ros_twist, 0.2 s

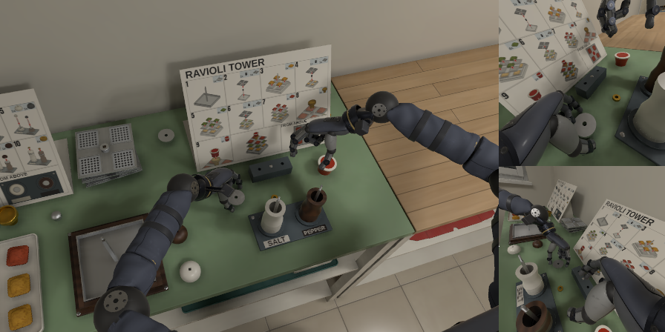R 601 -131 153, -30 35 -89, 76 64 -1, 64, tips 15 7 124, 24 86 125, 7 86 125, -10 40 66, -21 40 60. L 619 56 17, -28 -35 -89, -79 61 0, 39, tips 15 -10 125, 15 -83 125, 6 -43 75, -10 -40 66, -21 -39 59. Base. Camera 158 266 1015, 46 -24 -85, -35 -93 7

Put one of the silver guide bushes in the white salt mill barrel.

right_twist: {linear: {x: 0.000, y: 0.000, z: 0.000}, angular: {x: 0.00, y: 0.00, z: 0.00}}
right_gripper: {position: 0.064}
right_thumb: {thumb_x: 0.000, thumb_y: 0.000, thumb_z: 0.000}
right_index: {index_x: 0.000, index_y: 0.000, index_z: 0.000}
right_middle: {middle_x: 0.000, middle_y: 0.000, middle_z: 0.000}
right_ring: {ring_x: 0.000, ring_y: 0.000, ring_z: 0.000}
right_little: {little_x: 0.000, little_y: 0.000, little_z: 0.000}
left_twist: {linear: {x: 0.000, y: 0.000, z: 0.000}, angular: {x: 0.00, y: 0.00, z: 0.00}}
left_gripper: {position: 0.037}
left_thumb: {thumb_x: 0.000, thumb_y: -0.016, thumb_z: 0.001}
left_index: {index_x: 0.000, index_y: 0.008, index_z: 0.000}
left_middle: {middle_x: 0.000, middle_y: 0.000, middle_z: 0.000}
left_ring: {ring_x: 0.000, ring_y: 0.000, ring_z: 0.000}
left_little: {little_x: 0.000, little_y: 0.000, little_z: 0.000}
cmd_vel: {linear: {x: 0.000, y: 0.000}, angular: {z: 0.00}}
